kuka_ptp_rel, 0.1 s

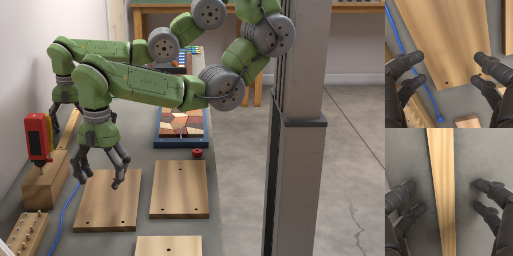R joints -5 17 25 53 141 116 -35, 574 -155 18, 0 0 -100, -100 -3 0, 75, tips 18 -50 147, 18 41 147, -18 43 147, -18 -41 147. L joints 21 -31 63 77 54 -140 16, 396 318 90, 0 0 -100, -96 29 0, 65, tips 19 40 146, 18 -41 147, -18 -41 147, -18 41 147. Torso joints 808. Base. Camera 189 1386 679, 0 -92 -40, -100 1 0

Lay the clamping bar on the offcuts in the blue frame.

R: PTP_REL {A1 -0.03, A2 0.69, A3 -0.44, A4 -0.59, A5 0.27, A6 -0.50, A7 0.30}
R: GRIP(56.6)
R: SET_thumb({thumb_x 0.0, thumb_y 3.1, thumb_z 0.0})
R: SET_index({index_x 0.0, index_y -3.5, index_z 0.0})
R: SET_middle({middle_x 0.0, middle_y -4.2, middle_z 0.0})
R: SET_ring({ring_x 0.0, ring_y 3.6, ring_z 0.0})
L: GRIP(64.6)
